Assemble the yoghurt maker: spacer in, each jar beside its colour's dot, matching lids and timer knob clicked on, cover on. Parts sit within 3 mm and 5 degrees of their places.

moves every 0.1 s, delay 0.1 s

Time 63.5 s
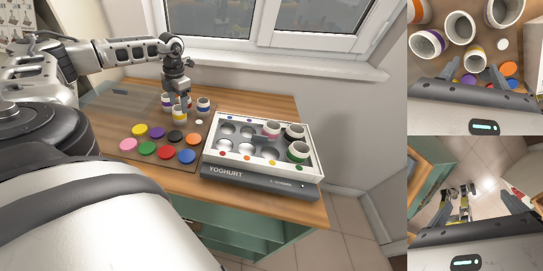C545 R596544226500600500570500428110e598506156 L474595380500600500566500425068e419533334 E546545

L500511500
L500505500
hold
L500500500
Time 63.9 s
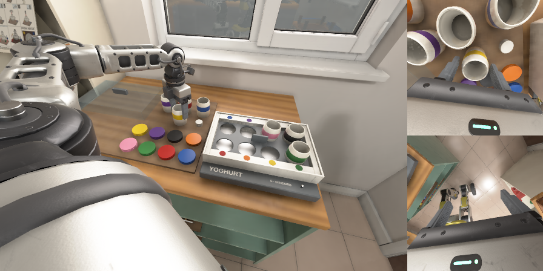C545 R596544226500600500570500428110e598506156 L474599380500600500566500425068e419533335 E546545

L500500500500500500475
hold
hold
hold
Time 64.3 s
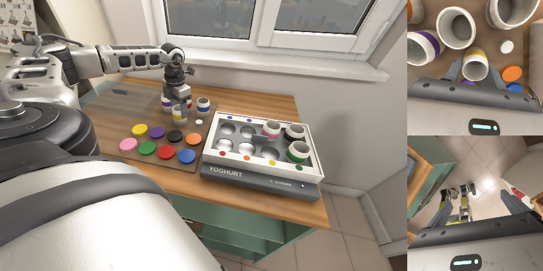C545 R596544226500600500570500428110e598506156 L474599380500600500566500425055e419533335 E546545

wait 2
L500493500
L501484499
L506473496
L513466492
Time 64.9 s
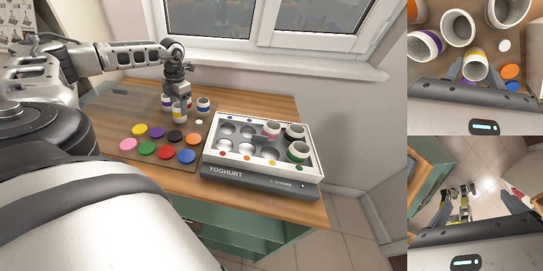C545 R596544226500600500570500428110e598506156 L475592380500600500566500425055e419532334 E546545

L526470484e509495507
L537480476e515496510
L542487472e520498513
L544490471e524500514
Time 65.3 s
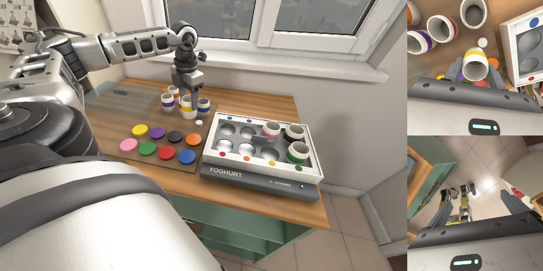C545 R596545226500600500570500428110e598506156 L489583370500600500566501425055e425531338 E546545

L545491471e527499514
L545491471e531498514
L545491471e534498512
L544492471e538498511
